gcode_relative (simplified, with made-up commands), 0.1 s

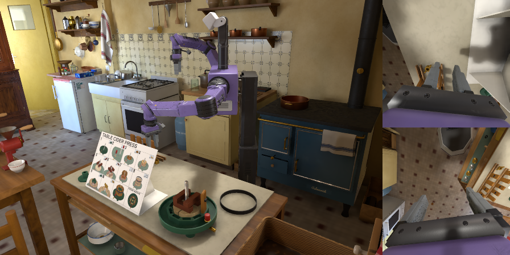R 370 -206 487, 0 0 -100, 0 100 0, 94. L 414 395 189, 2 -2 -100, 70 72 0, 34. Base. Camera -3 1705 794, 14 -93 -35, -99 -14 -4

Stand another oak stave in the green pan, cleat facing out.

T2 G91 G1 X15.4 Y-17.7 Z-5.2 A0.1 B0.1 C2.6 S33.7
